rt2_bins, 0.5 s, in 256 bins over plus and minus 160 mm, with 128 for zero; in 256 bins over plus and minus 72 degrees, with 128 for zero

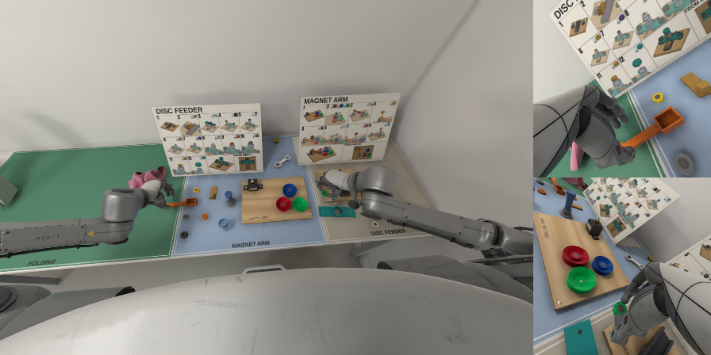R 433 -266 68, 0 0 -100, 81 59 0, 9, tips 17 34 122, 18 70 124, 7 48 71, -11 46 63. L 465 355 52, 0 0 -100, -100 -7 0, 39, tips 14 -23 134, 26 -78 135, 7 -79 135, -11 -43 72. Base. Head -5 57. Camera 123 -6 694, 54 -5 -84, -9 -100 0

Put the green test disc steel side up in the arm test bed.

0 115 196 122 128 128 141 255 128 128 128 128 128 128 128 129 127 128 128 127 128 128 128 128 128 128 158 128 128 128 128 128 128 128 128 128 128 128 128 128 128 128 128 128
